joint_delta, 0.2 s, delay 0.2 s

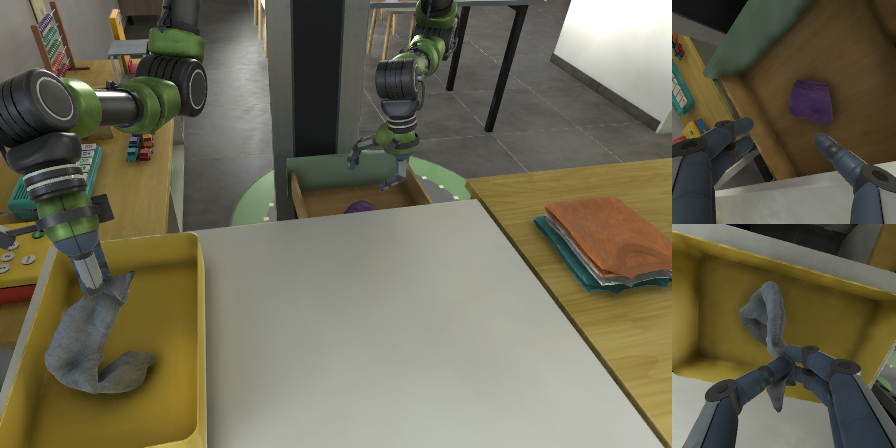R joints 13 28 88 26 -84 143, 681 -309 935, 0 0 -100, -88 -48 0, 0, tips 0 -3 139, 12 8 144, -12 7 144. L joints -24 -32 133 -14 -99 -97, 236 116 819, -22 -39 -89, 43 78 -45, 66, tips 0 42 145, 12 -41 147, -12 -41 147. Torso joints 621. Base. Camera 1128 -34 1416, -76 7 -64, 5 100 4

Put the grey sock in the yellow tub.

R518401500514585445500t500504498i500492497m500494497 L500500500500500500501t500500500i500500500m500500500 B500500500
